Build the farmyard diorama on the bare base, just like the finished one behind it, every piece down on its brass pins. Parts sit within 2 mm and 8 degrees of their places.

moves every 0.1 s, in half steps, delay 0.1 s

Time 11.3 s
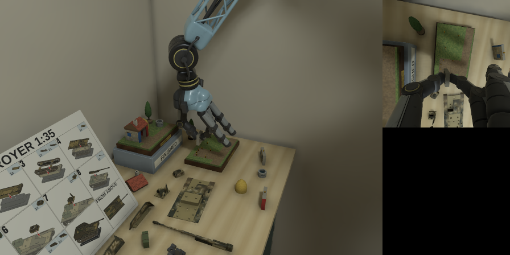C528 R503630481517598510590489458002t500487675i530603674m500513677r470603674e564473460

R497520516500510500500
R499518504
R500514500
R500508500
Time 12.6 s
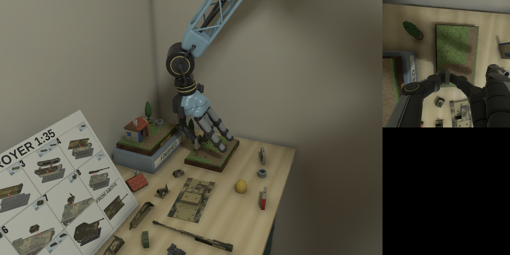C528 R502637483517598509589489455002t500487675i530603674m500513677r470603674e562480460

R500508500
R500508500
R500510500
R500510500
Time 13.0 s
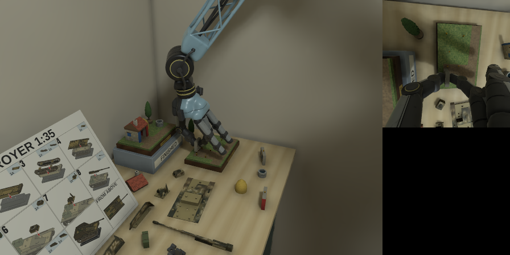C528 R502639483517598509589489455002t500487675i530603674m500513677r470603674e562482460

R500510500
R500508500
R500504500
R500502500
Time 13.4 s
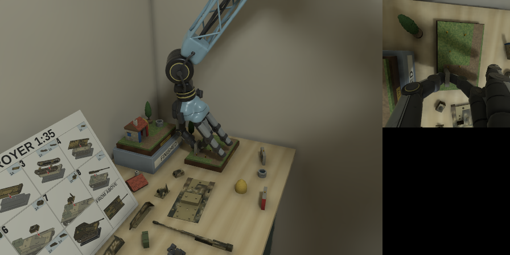C528 R502641483517598509589489455002t500487675i530603674m500513677r470603674e562483460

hold
hold
Rt500510496i500503498m500482492r500503498
Rt500499500i500501500m500499500r500501500
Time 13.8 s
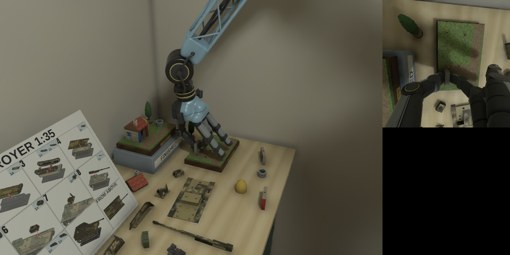C528 R502641483517598509589489455003t500487675i530602674m500513677r470602674e562483460

Rm500501500
hold
Rt500500499
Rt500499500m500500499
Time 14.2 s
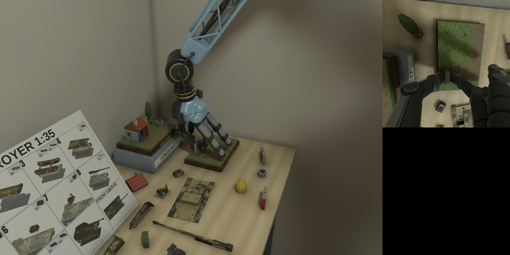C528 R502641483517598509589489455007t500485675i530603673m500515678r470603673e562484460

Rt500494500i500505497m500504500r500505497
Rt500492500i500513491m500506500r500513491
Ri500515489r500515489
Rt500497500i500509493m500502500r500509493
R502492499
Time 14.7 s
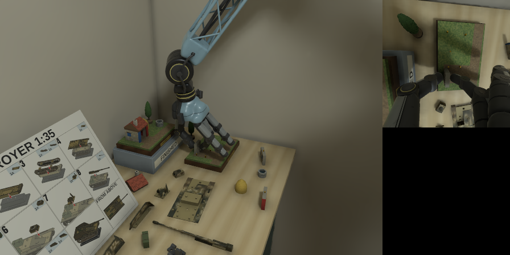C528 R502641483517598509589489455019t500478675i530613666m500520678r470613666e562484460

R502480499i500505496m500499500r500505496
R510464488502498501500t500496500m500504500
R524454467504496499500i500505496r500505496
R539454445507496496500i500505496r500505496e483418472
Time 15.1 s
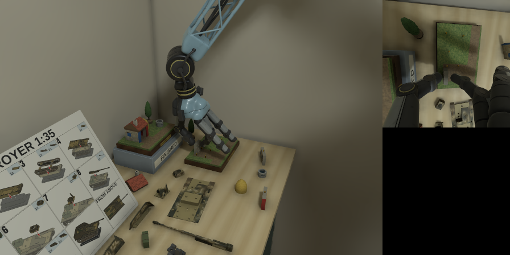C528 R503636482517598511589490456022t500476675i530616665m500522678r470616665e562475459

R553466426508496494500i500505496r500505496e471418456
R562478414510494493500i500505496r500505496
R567486411510494493500i500505495r500505495
R565490411510494493500i500504496r500504496
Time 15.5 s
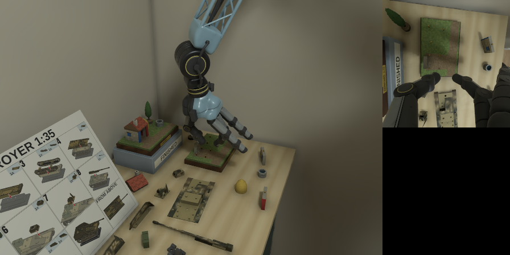C528 R515629466519596518591490459027t500474675i530621661m500524678r470621661e554458447

R565494411512494493500i500505496r500504496
R565496411512494493500i500503497r500503497
R565498411510494493500i500504496
R565500411511494491500i500502498e441490402
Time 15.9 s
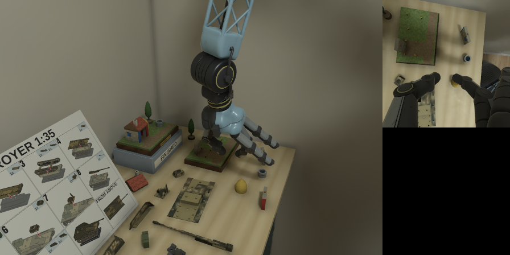C528 R529628447522594528592490462027t500474675i530623658m500524678r470620662e542450429

R565502411512494493500r500503497e441498395
R562508414512494493500r500503497e447510403
R558516423510494495500r500503497e455524418
R543526446507496496500r500503497e466534444
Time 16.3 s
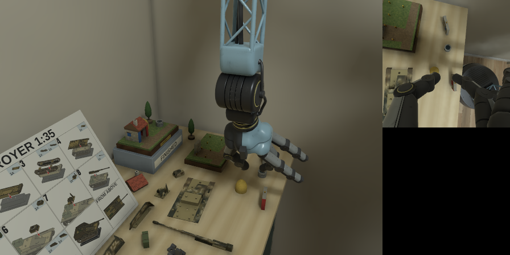C528 R543629428524590537593489466027t500474675i530625657m500524678r470617663e531452408

R520536475
R504532495r500505496
R500518500r500506495
R500506500r500506495
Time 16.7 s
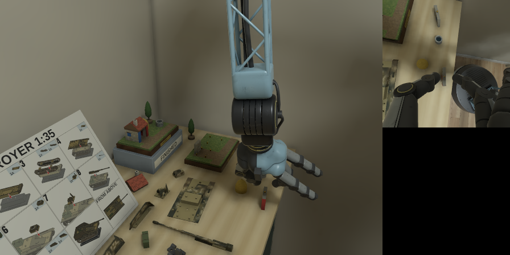C528 R546635423525589539594489467027t500474675i530625657m500524678r470617664e527458405

Rr500505496
Rr500505496
Rr500504496
hold
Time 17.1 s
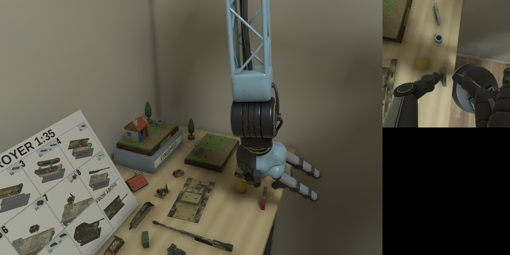C528 R546636423525589539594489467027t500474675i530625657m500524678r470623659e527459406

R501504498t500499500
R500512500t500504499i500498502m500492498r500502498
R500524500t500500501i500500501m500499500r500504496
R501534502t500503500i500499501m500495499
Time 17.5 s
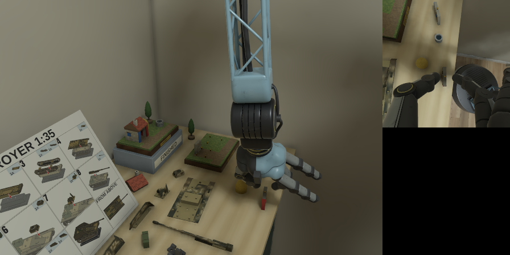C528 R546637423525589539594488467023t500475675i530624657m500521677r470620661e527461406

R499536502t500510497i500496503m500485495r500502499
R500530500t500501500i500500499m500499500r500505495
R500520500t500498501i500505496m500506502r500505496
R500512500i500505496
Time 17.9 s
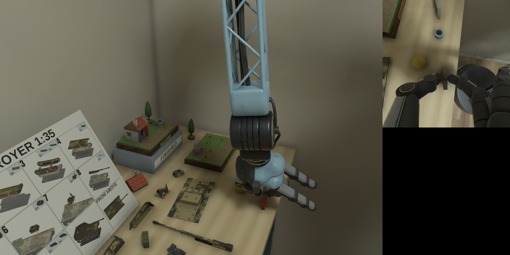C528 R546644423525589539594488467012t500479674i530619662m500515676r470622659e526468406

R502506501i500505496
R500502500i500503497
R500500500
Rt500502500m500499500
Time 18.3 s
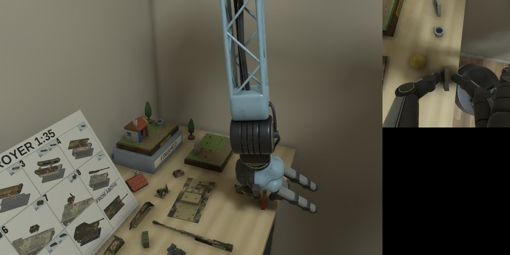C528 R546646423525589539594488467023t500476676i530624658m500522678r470625657e525469406

Rt500505500m500496500
hold
Rt500505500m500496500
Rt500505500m500496500
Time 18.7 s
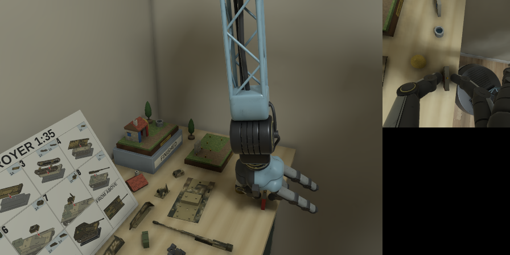C528 R546646423525589539594489467016t500480676i530625657m500519678r470625657e525469406

Rt500505500m500496500
Rt500505500m500496500
Rt500505500m500496500
Rt500501500m500499500
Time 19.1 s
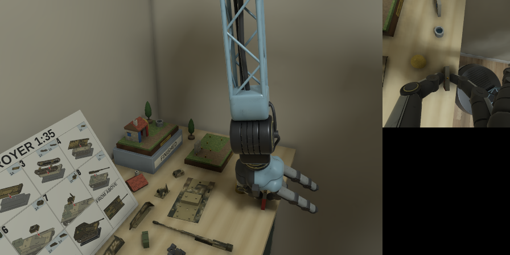C528 R546646423525589539594489467007t500485676i530625657m500515678r470625657e525469406

Rt500508496i500496503m500487494r500497503
Rt500515492i500493506m500475487r500493506
Rt500521489i500492506m500467482r500493506
Ri500492506m500469483r500492506
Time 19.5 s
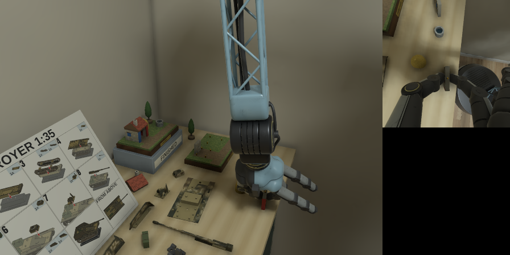C528 R546646423525589539594489467003t500487675i530620661m500513677r470620661e525469406

R500494500i500492506m500469483r500492506
R500488500i500492505r500492506
R502480501i500492505r500492505
R502474499i500492505r500492505
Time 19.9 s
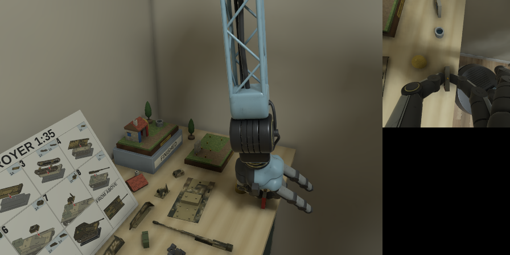C528 R546644423525589539594489467003t500487675i530610668m500513677r470611668e526466406

R500472500i500492505r500494504e504474495
R500476500i500492504r500493504e502478492
R502486501501500498500i500491504r500495502
R502492501
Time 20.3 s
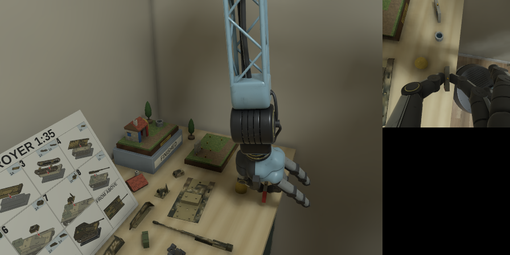C528 R546639423525589539594489467003t500487675i530600673m500513677r470602673e527462406

Ri500496502r500497501
Rr500495502
hold
hold
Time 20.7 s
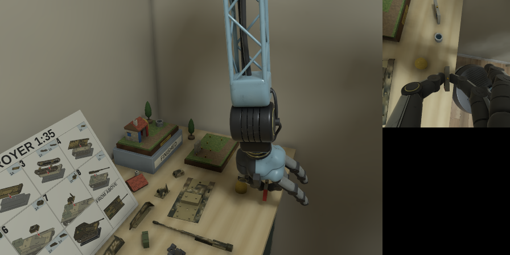C528 R547638423525588539594488467003t500487675i530595676m500513677r470597675e527461406

R499488502500498500500
R496474507500494500500
R488470521500486500500
R481476536500476500500
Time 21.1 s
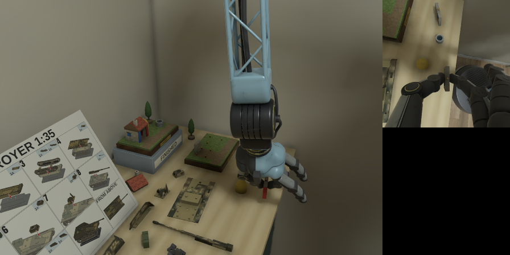C528 R546635425524588540595488470003t500487675i530595676m500513677r470595676e528457405

R475482549500468500500
R474486555499464502500
R471490556501464502500
R471492558502464501500
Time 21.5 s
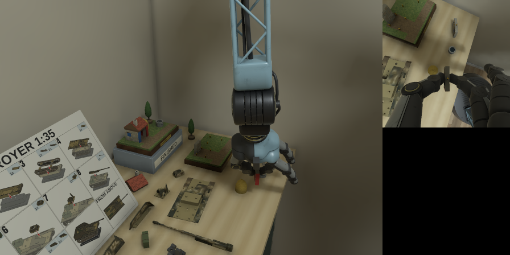C528 R540631435513589544599488493003t500487675i530595676m500513677r470595676e530454408

R469494558500462500500
R471494558499462502500e517494534
R473496559499464502500e521496543
R471496556499464502500e525498551
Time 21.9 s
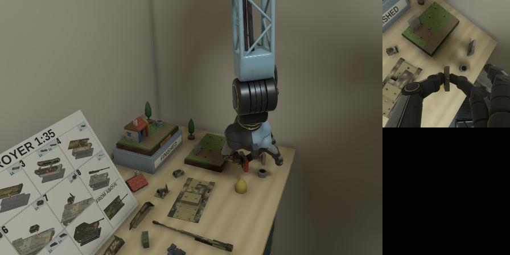C528 R533630448501589546597488521003t500487675i530595676m500513677r470595676e533453414

R471496558501464502500
R471498558501462502500
R471498558499462502500
R471500558499464502500
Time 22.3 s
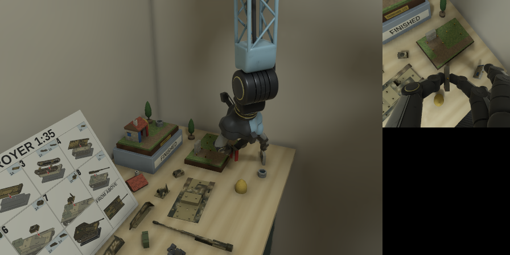C528 R526630460487589545588489547003t500487675i530595676m500513677r470595676e539452426

R470500560499464502500
R471500558499462502500
R471500558499462502500
R472500561499464502500
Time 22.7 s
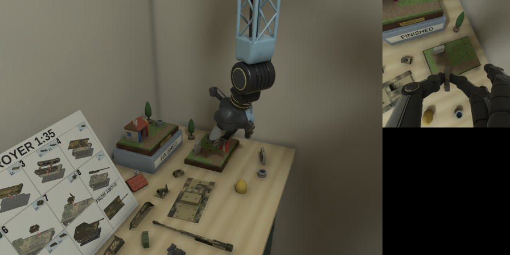C528 R519630473476589539571489569003t500487675i530595676m500513677r470595676e548453439

R470502560499464502500
R471506556499464502500
R478510546498472501500
R485516531498480501500
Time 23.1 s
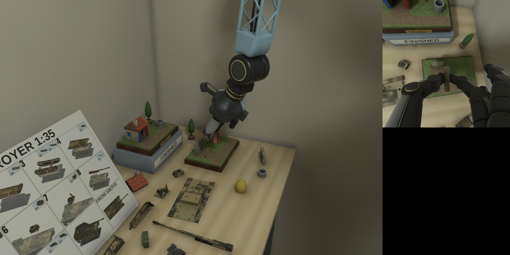C528 R513631485466589531550489586003t500487675i530595676m500513677r470595676e559457452

R493518517
R497518503
R501514498
R500508500
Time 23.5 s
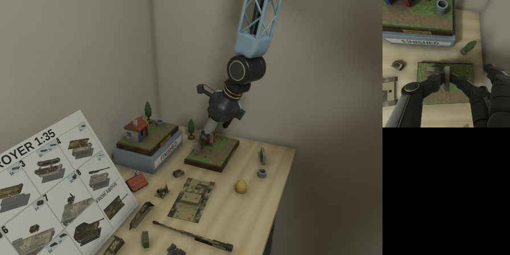C528 R511635488464589528545490589003t500487675i530595676m500513677r470595676e562461455

hold
R500502500
hold
hold
